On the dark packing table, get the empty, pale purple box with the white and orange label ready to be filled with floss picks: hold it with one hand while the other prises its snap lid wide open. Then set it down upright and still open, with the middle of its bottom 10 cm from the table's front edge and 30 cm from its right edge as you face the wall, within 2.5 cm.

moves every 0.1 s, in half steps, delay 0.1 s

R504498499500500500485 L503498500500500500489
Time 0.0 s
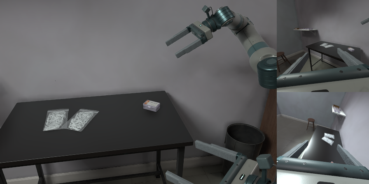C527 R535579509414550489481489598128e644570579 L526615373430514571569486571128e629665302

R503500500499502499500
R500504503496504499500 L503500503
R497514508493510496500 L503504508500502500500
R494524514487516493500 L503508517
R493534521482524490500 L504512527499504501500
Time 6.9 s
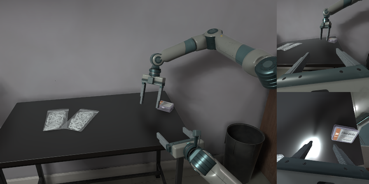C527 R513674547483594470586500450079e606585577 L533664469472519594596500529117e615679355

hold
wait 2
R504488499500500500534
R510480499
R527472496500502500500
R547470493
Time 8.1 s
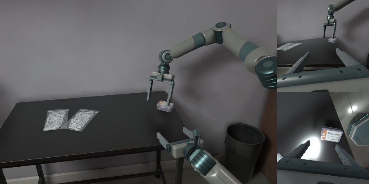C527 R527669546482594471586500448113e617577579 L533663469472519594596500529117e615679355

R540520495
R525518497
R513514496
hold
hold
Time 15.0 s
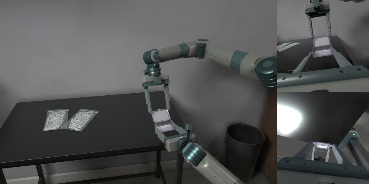C527 R523656501512590458596500529086e589596571 L529667481471521594596500529086e611677366

R503546503
R506536497
hold
R506514494
hold
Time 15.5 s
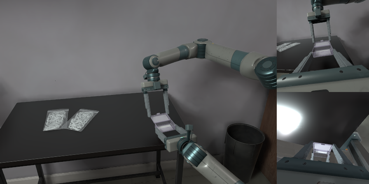C527 R522663502512590458596501528086e589597571 L529667481471520594595500530086e611677365

hold
hold
L501494504501502501531
hold
hold
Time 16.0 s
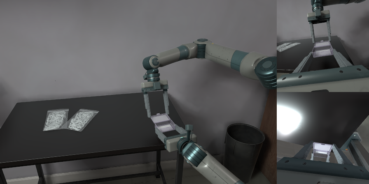C527 R522663502512590458596501528086e589597571 L529667481471520594596500530086e611677365

hold
hold
L503498500
L504498496
R504498499 L507496487
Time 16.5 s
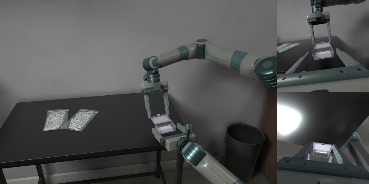C527 R523664502512590458596500529086e589597571 L529666482471520594596500529117e611677366

R501498499 L511492472
R494500500500502500500 L519488448
R480502503500504500500 L524484428
R456504507500508500500 L526482421e524516442
R432506511500514500500 L526482427e524514448
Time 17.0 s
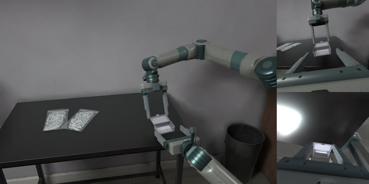C527 R521664502512590458596500528086e588598571 L532665472471520594596500529117e613678359

R408506515500518503500e449536469 L521486445e517508460
R390504519500522503500e438536460 L513490462
R380504521500524503500 L507494479
R381508519500524503500
R394518518500522503500
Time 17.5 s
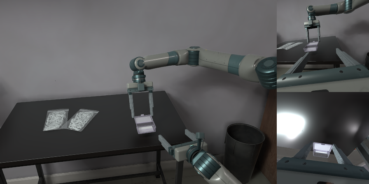C527 R499666506506590456599500514086e578605564 L535663463471520594596500529117e617680351

R414526515503520503500 L503498500
R439534510503514503500
R462538507
R480532503500504503500
R493524501
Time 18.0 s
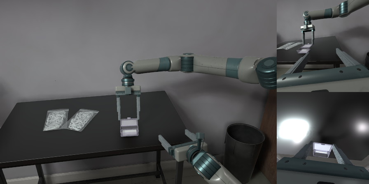C527 R484673508501590456600501503086e568611556 L535663463472520594596500529117e617680351

hold
R501504499500500500527
hold
hold
hold
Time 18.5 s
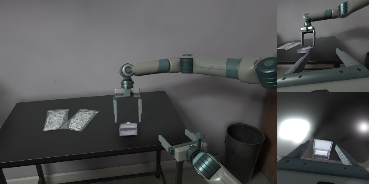C527 R483676509500590456600501503113e567613555 L535663463472520594596500529117e617680351

R503494500
R503480503
R503460506
R503426514
R503398523
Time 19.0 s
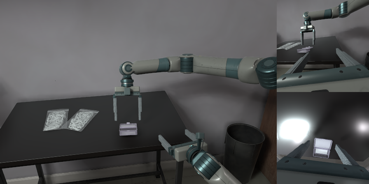C527 R483672509500590456600501503113e567612555 L535663463472520594596500529117e617680351

R503386528
R504394527
R504420521
R503446514
R501470507
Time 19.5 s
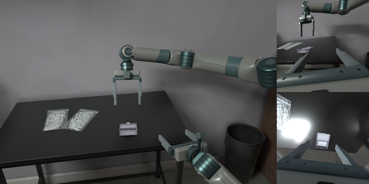C527 R483652515500590456600501503113e567606556 L535663463472519594596500529117e617680351

hold
hold
hold
R503502492500500500460
R504508482500500500460
R504518465500500500460
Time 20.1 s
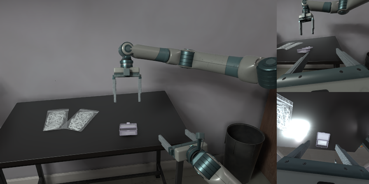C527 R483649515500590456600501503104e566606555 L535663463472520594596500529117e617680351

R504528451501500501460
R505538434501500501460e492512491
R505544422
R505548417
R505550414
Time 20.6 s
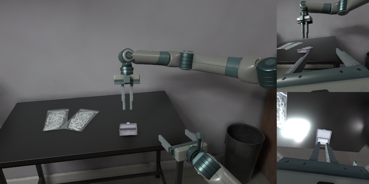C527 R483656504500590457600501503024e565608554 L535663463472520594596500529117e617680351

R505554417
R505552419
R505544439
R503534458
R503526475
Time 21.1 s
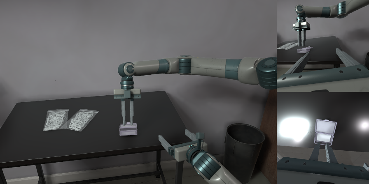C527 R484668488500590457600501503024e562613550 L535663463472520594596500529117e617680351

R503522483
R503520486
R503516489
R503512492
R503510494
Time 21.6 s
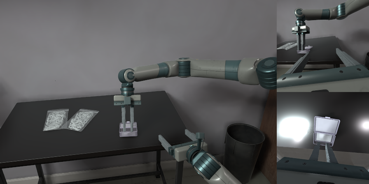C527 R484673483500590456600502503024e561616549 L535663463472520594596500529117e617680351

R501506496
R501504496
hold
R501500499
hold
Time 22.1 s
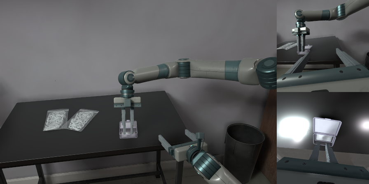C527 R484675483500590456600501503024e561617548 L535663463472520594596500529117e617680351

R503496500
R503492503
R503486506
R501474510
R501460516
R503442523
R504430527500500500540
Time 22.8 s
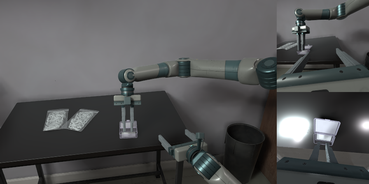C527 R484672484500590456600502503024e562615549 L535663463472520594596500529117e617680351

R504426527500500500540
R503432525500500500540
R501446518500500500526
R501462513
R503478506
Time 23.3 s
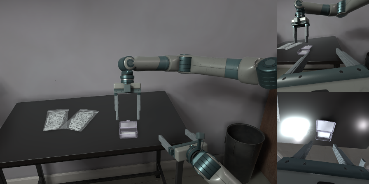C527 R484658490500590456600502502090e562611551 L535663463472519594596500529117e617680351

hold
hold
R503498500
hold
hold
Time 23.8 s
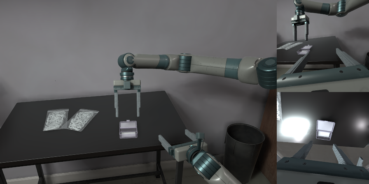C527 R484656491500590456600502503090e562610551 L535663463472520594596500529117e617680351

hold
hold
hold
hold
hold
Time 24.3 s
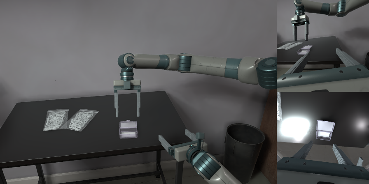C527 R484656491500590456600501503090e562610551 L535663463472520594596500529117e617680351

done
